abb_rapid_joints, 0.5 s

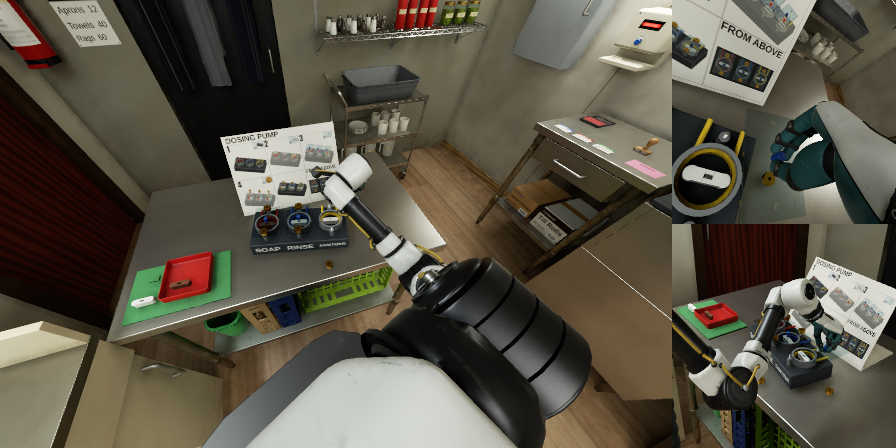R joints 11 32 106 5 -91 49, 459 -451 142, 1 0 -100, 69 -72 0, 4, tips 15 35 124, 24 55 126, 6 54 125, -10 43 56, -22 42 51. Torso joints 444. Base. Head -40 50. Camera 50 -55 682, 49 -41 -77, -64 -77 0
MoveAbsJ [11.0,32.0,106.3,4.9,-90.9,48.7], vmax, fine, tool0;
g_MoveTo 4.1;
Set_thumb [15.0,35.4,124.3];
Set_index [24.0,54.5,125.6];
Set_middle [6.2,54.5,125.5];
Set_ring [-10.0,43.4,55.5];
Set_little [-21.9,42.2,50.6];
Set_torso [444.0];
Set_base [0.0,0.0,0.0];
Set_head [-40.0,49.9];

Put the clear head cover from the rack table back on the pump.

MoveAbsJ [17.8,12.3,102.2,-19.0,-98.3,50.0], vmax, fine, tool0;
g_MoveTo 0.0;
Set_thumb [15.6,45.6,121.0];
Set_index [22.6,49.1,123.7];
Set_middle [5.8,48.0,122.5];
Set_ring [-10.4,42.9,55.7];
Set_little [-21.4,41.7,51.0];
